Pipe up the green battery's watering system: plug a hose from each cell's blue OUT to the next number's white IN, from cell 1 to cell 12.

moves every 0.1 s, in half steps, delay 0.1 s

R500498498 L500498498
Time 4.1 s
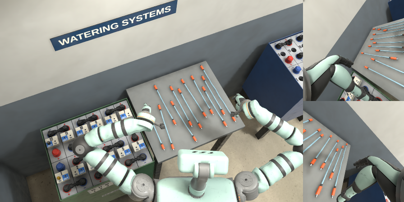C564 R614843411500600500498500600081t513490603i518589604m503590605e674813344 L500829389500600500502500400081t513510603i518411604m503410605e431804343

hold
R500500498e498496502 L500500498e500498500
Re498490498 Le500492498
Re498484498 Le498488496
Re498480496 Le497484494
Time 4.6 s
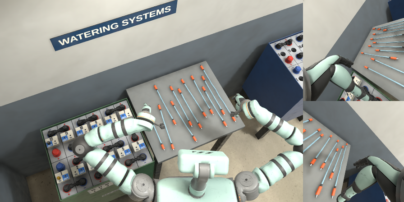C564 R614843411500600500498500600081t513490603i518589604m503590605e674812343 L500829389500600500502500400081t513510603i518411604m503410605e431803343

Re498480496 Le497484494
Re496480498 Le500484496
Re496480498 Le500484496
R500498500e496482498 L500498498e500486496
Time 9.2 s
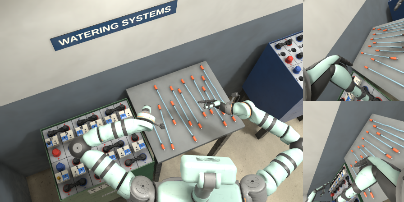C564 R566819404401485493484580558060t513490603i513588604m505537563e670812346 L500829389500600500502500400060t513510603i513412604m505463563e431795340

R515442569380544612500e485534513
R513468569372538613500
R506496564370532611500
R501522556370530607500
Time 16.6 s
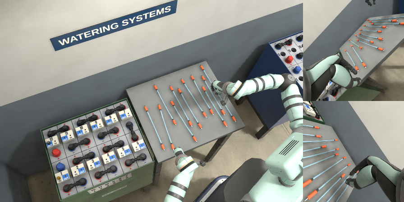C564 R589842432503600508441496580005t513527605i513551605m506537562e672814430 L539849345508600496537493407005t512473604i513449605m506463562e519810254

hold
hold
hold
R482498496502494500500 L501498512500508498500
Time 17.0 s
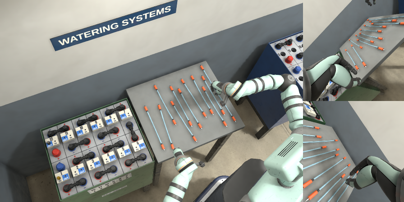C564 R589842432504600508441496580005t513527605i513551605m506537562e672814430 L539849344508600496537493407005t512473604i513449605m506463562e518810254

R457498490504488500500 L496498522500518498500
R439502488508482499500 L493500531500526496500
R430506487510478499500 L491504535497532494500
R432508484510474499500 L493504535497534494500
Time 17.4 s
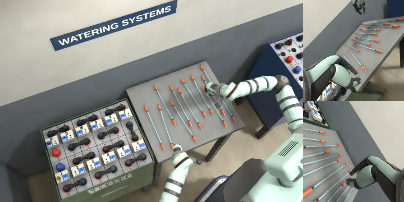C564 R577843430503599513431493572005t513527605i513551605m506537562e662817429 L538850351510599493519491402005t512473604i513449605m506463562e517814260

R438510486510474499500 L495504533499536494500
R445510487510474499500 L497506530500536496500
R447512487510472499500 L497508528500534496500
R449514487510472499500 L497508526499534494500
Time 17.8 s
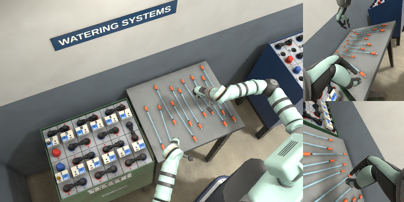C564 R563846427502598521418490556005t513527605i513551605m506537562e652821426 L536852358512599488491490401005t512473604i513449605m506463562e517819268

R451514489510472499500 L497508526499534494500
R453516488508472499500 L497508526500534496500
R455518488508472499500 L498510524498536496500
R457518490510472499500 L498512522497536494500
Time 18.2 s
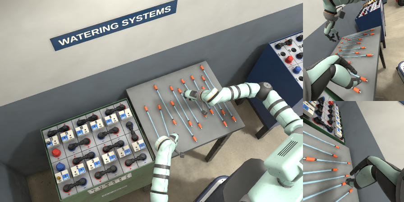C564 R552850425499596527408489536005t513527605i513551605m506537562e645824422 L535855363513598484464489407005t512473604i513449605m506463562e518823278

R457518492510474499500 L498512522499534494500
R459518492508474499500 L498512522500534496500
R461520490508472499500 L498514522500534496500
R463522490510472499500 L500514520498534496500
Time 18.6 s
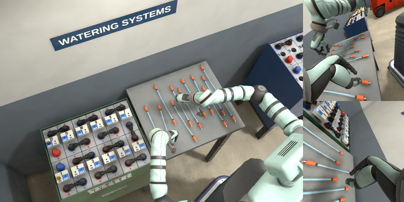C564 R543855424495595532402488519005t513527605i513551605m506537562e641825420 L534858368513597480443491418005t512473604i513449605m506463562e519825286

R463522490510474497500 L500514520498534496500
R465524489508474497500 L500516520500534496500
R465524491508472497500 L500518518499534494500
R467526491508474497500 L500518516497534494500
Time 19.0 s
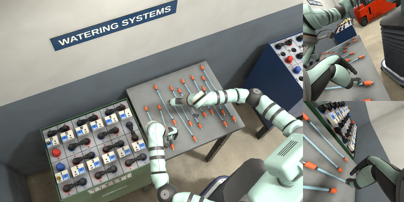C564 R534861422490592537401490497005t513527605i513551605m506537562e635827416 L533862373511596476423493436005t512473604i513449605m506463562e523826298

R467526491508474499500 L500520516498534496500
R469528491508474499500 L502522516500534496500
R473530491508478497500 L501524514500534496500
R477530492508484497500 L503524510500526498500
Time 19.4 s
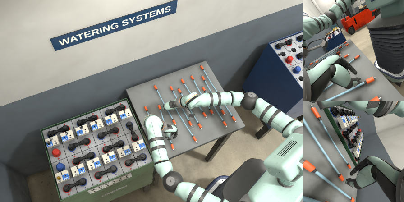C564 R526867421484590540403493477005t513527605i513551605m506537562e629828411 L533868376509596472409496459005t512473604i513449605m506463562e530826311

R481526492 L505522506500516500500
R487520493502498500500 L504518502500510500500
R493516495502500500500 L504514500500506500500
R497510494 L504510498
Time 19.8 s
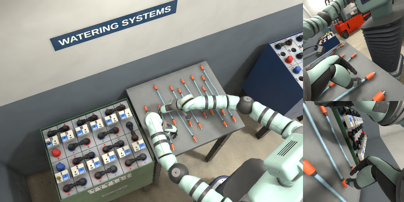C564 R522874420483589542404495472005t513527605i513551605m506537562e624830406 L533873378507595471405498470005t512473604i513449605m506463562e536826320

R500504496 L504504498500502500500
R502500498
hold
hold
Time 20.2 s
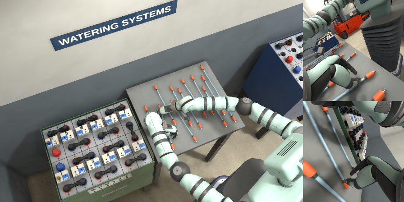C564 R521875419483589542404495472005t513527605i513551605m506537562e623831405 L533874378507595471404498471005t512473604i513449605m506463562e538826322

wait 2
R504496498 L503496494
R506496497
hold
L506496495
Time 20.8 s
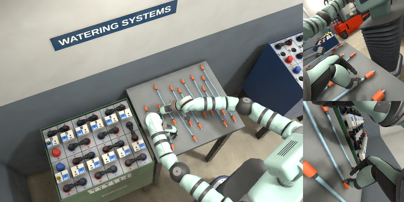C564 R521875419483589542404495472005t513527605i513551605m506537562e623831405 L533874378507595471404498471005t512473604i513449605m506463562e538826321

hold
R502500500 L503500494
R497512510 L505516485
R492524519502498500500 L506532479498500502500
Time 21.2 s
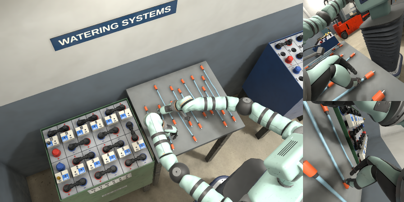C564 R521876420483589542404495472005t513527605i513551605m506537562e622831404 L533875377506595471404498471005t512473604i513449605m506463562e536828320

R493526515 L506532481
R499520506502498500500 L505522489
R504514502 L504514496
R504508500 L504506498
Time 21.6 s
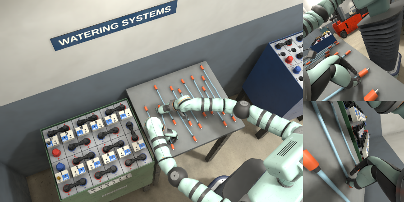C564 R519881423483589543404496471005t513527605i513551605m506537562e620832401 L533882375506595470404497471005t512473604i513449605m506463562e536831317

R504502500500500500500 L504502498
Lt501496499i500503499
Lt501489497i501508497m500500498
Rt501499500 Lt502483494i502514494m500500497
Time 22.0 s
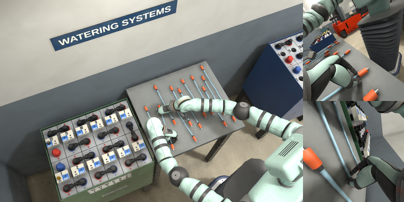C564 R519883423483589543405496470004t512528604i513551605m506537562e619832399 L534883375506595470404497471003t513472604i513451604m506463562e537832318

Rt501502500i500499500 Lt501484494i502514494
R504502500t501505500i500496500 Li502513495m500500497
R504504500 Lt501486495
Rt501505500i500496500 Li502512495m500500497
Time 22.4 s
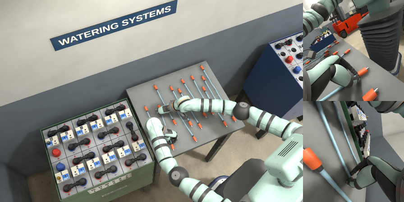C564 R519883423483589543405496470003t511528604i513550605m506537562e619832399 L533883375506595470404497471000t513469603i514452604m506463559e537832318

Rt502501500i500499500 Lt501489496i502510496
Rt502508497i501492497m500500499 Lt500492498i501507498m500500497
R504504500t503517494i503484494m500500497 Lt500494499i500504499
Rt504520492i504480492 Lt500496499i500503499m500500498
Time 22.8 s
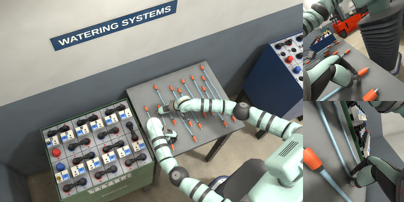C564 R519883423483589543405496470000t511530605i513549605m506537562e619832399 L533883375506595470404497471000t513470603i514453604m506463556e537832318

Rm500500497 Lt500497500i500502500
R506500499m500500497 Lt500498500i500501500
R506494499 Lt500499500m500500502
R504488500t503519492m500500497 Lm500500503
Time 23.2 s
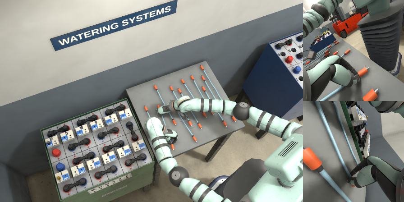C564 R519883423483589543405496470000t511531604i513547605m506537558e619832400 L534882375506595470404497471000t513470604i513452605m506463554e537832318

R504484498t503517494i503484493 Li500500501m500500503
R504484498t502511496i502490496m500500498 Lt499500500m500500503
R504488498t502510497i502492497m500500498
Rm500500498 Lt500498500m500500502
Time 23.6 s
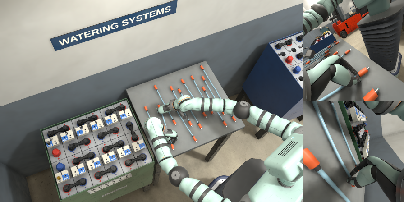C564 R519881423483589543405496470000t512531604i513547605m506537556e620832401 L534882375506595470404497471001t513471604i514452605m506463558e537832318

Ri501491497m500500498
Rm500501498 Lm499500502
hold
Lt500496499i500502499
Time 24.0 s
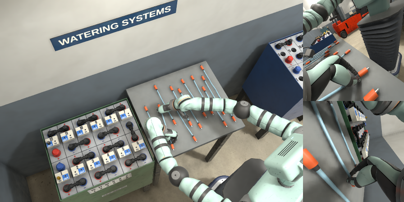C564 R519880423483589543405496471000t511531604i513548606m506538553e620832401 L533882375506595470404497471001t513471605i514452605m505463560e537832318

L502504496t500490497i501507497m500500499
Lt501484494i502514494m500500497
Lt501480492i503518492
R502496498 L504504496m500500497
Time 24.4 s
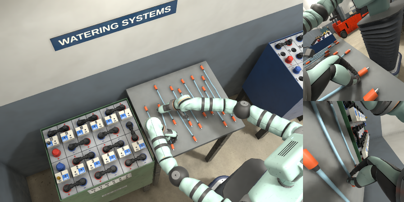C564 R519880423483589543405496471000t511531604i513548606m506538552e620832401 L533882375506595470404497471000t513469604i513452605m505463559e537832318

Lm500500497
hold
Lm500500498
Lm500500498
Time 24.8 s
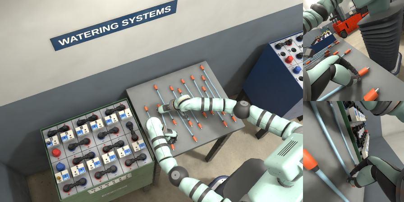C564 R519880423483589542405496470000t511531604i513548606m506538552e620831401 L533883375506595470404497471000t514469604i515453605m505463556e537832318

L503500494
L503496494
Rt502511497i502490497 L502490496m500499498
Rt502513496i502488496 L502486496
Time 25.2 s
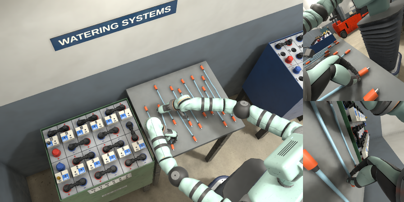C564 R519880423483589542405496470000t512531604i513548606m506538552e620832401 L533882375506595470404497471000t514469604i515452605m505463554e536832318

Rt502515495i502486495
Rt502513495i502487495 Lt500483493i501516493
Rt502515495i502486495 Lt500481492i501518492
Rt503517494i503484494
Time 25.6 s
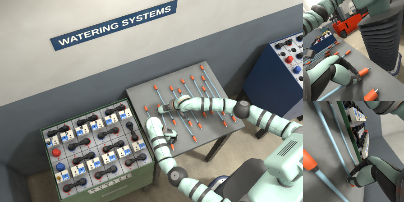C564 R519880423483589542405496470000t512531605i513548606m506538552e620831401 L533881375506595470404497471000t514469604i515452605m505462552e536831318

Rt503519493i503482492
R506494499t504525489i505476488m500500501 L504494496t501477489i502522489m500500501
R506484501498500500500t505537478i506465476m500499501 L504484498t503464479i504533478
R504470504496500498500t506541473i507461471 L504470500502500502500t503466480i505532479
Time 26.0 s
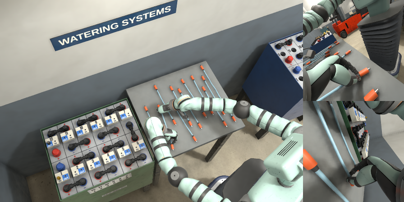C564 R519880423483589542405496470000t513531605i515547606m506538553e620831401 L533881375506595470404497471000t515469604i516453605m505462552e536831317

R507456505494500499500t505535479i507467478m500500499 L506456503507500505500t503472486i505526486m500500499
R513444511490502497500t504529486i505472485m500501498 L513444507511500507500t502478490i504521490
R526426520482504496500t504525489i505476488 L519426512515502515500
R537412527476508496500t504526488i505475487 L528414519520506520500
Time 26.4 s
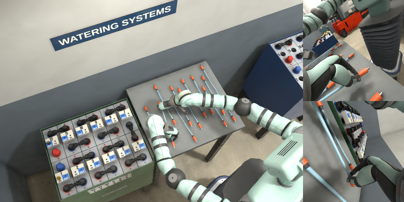C564 R520872425485591538404496471000t512532605i514547606m506538552e620827403 L534872376502597474404495471000t513469604i513452605m505462552e532828314

R549414531471510495500t504530484i506470483m500500501 L536414523522506522500t503475489i505524488
R557422531471510495500t504530485i506471484e528462536 L543420524524506524500t504471486i506527485
R561430530472510497500t504526488i505474487 L547430526525504526500t504467482i507531481
R565438528470510497500t504530484i506470483 L549438525525504526500t504468482
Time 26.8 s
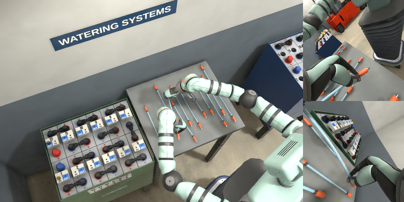C564 R531852432491598517402494480000t512532605i513547606m506538552e629818414 L542853383482598494406481473000t513469604i513452605m505462552e528820311

R569444524469510495500t504526488i505474487 L552446523526502524500t503472486i505527485
R574450521469512495500t505531484i506470483 L558450521526502524500t502478490i504522490
R580458514470512497500t505535480i507467479 L564458514526500524500
R583466508472512499500t506538477i508464475 L567464510526498522500
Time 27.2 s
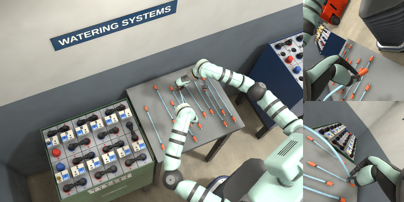C564 R544842436494600497401493489000t512532605i514547606m506538553e638816420 L551843388465593511410469470000t513469604i514452605m505462552e529817313

R574478499478510498500t507541472i509461470 L560476502519500514500t502477490
R558488492486506497500t508544468i510458466 L548488493511502507500
R531496493 L525496492506500503500
L506498495502500500500
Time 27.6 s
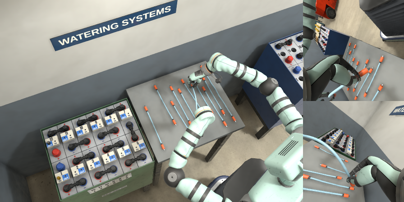C564 R560837437494598482400493497000t512532605i514547606m506538553e653817426 L564837389454586524414463465000t514469605i514453605m505462552e530815314

Rt507539474i509461472
R500498496t505534481i507466479m500500498
Rt504527487i505472486
Rt503524489i504476488m500500499
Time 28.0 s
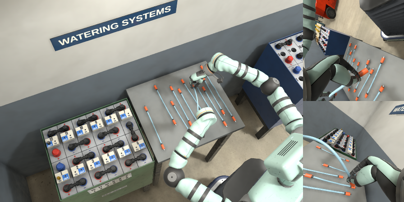C564 R561837436494598481400494497000t512532605i514547606m506538552e654817427 L564837389454585524414464465000t514469605i514453605m505462552e530815315

hold
R500498496 L500498498
L498498498
hold
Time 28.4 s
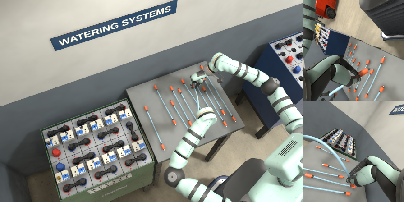C564 R561837436494598481400493497000t512531605i514547606m506538551e654817427 L565837389454585524414463465000t514469605i514453605m505462552e530816315

R500496496
Ri504476488m500499501
hold
B500501500
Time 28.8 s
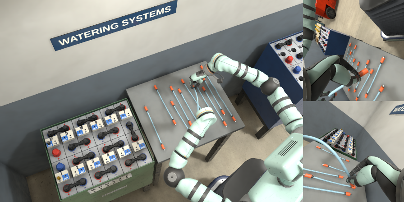C564 R561837436494598481400494497000t512531605i514547606m506538552e654817427 L564837389454585524414464465000t514469605i514453605m505462552e530816314

B502505500
B503511499
L496498496 B505517498
B507522498
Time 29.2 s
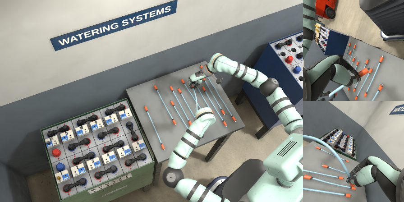C564 R559837435494598481400493497000t512531605i513547606m506537552e651817425 L562837388454585524414463465000t514469605i514453605m505462552e528816313

B508528498
B510533497
B512537496
B513542496
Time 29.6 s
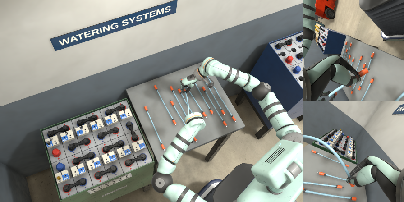C564 R548837429494598481400493498000t512531605i513547606m506537552e641817420 L550837382454585525413463466000t514469605i514453605m505462552e517816308

B514547496
B515551495
B516554495
B517558495
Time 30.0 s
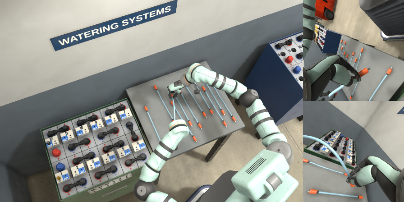C564 R530837420494598481400493499000t512531605i513547606m506537552e624817410 L532837373455585525413463467000t514469605i514453605m505462552e498816300

B519561495
B520563494
B520565494
B520567494
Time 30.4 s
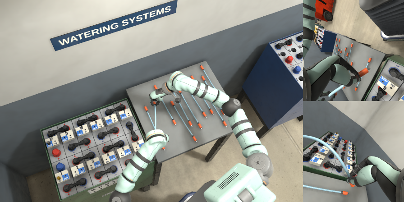C564 R506837409493598481400493501000t512531605i513547606m506537552e601817397 L508837362455585526412463469000t514469605i514453605m505462552e473816290

B521568494
B521569494
B521569494
B521569493
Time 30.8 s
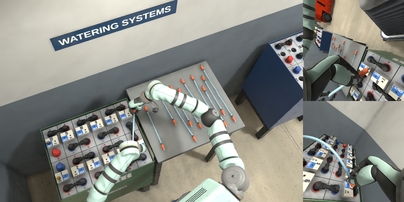C564 R480837397493598481400493503000t512531605i513547606m506537552e575817383 L481837350456585527412463470000t514469605i514453605m505462552e445816279

B521568493
B520567494
B520565494
B519563494
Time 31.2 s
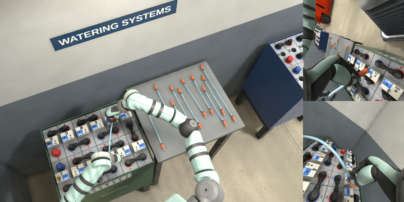C564 R454837385493598482400494505000t512531605i513547606m506537552e549817370 L454837339456585528411464472000t514469605i514453605m505462552e417816268

B519561495
B518558495
B516554495
B515551495
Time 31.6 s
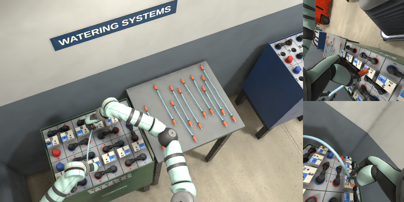C564 R428837375493598482400494507000t512531605i513547606m506537552e520817356 L427838328457585529411464474000t514469605i514453605m505462552e385816257

L506496497500500502500 B514547496
B513542496
B512537496
B510533497
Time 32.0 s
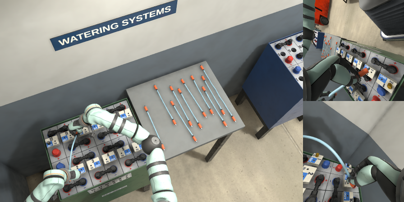C564 R413837369492598482401494508000t512531605i513547606m506537552e506817350 L411837321457585529411463475000t514469605i514453605m505462552e371815252

B508528498
B507522498
B505517498
L504496502 B503511499
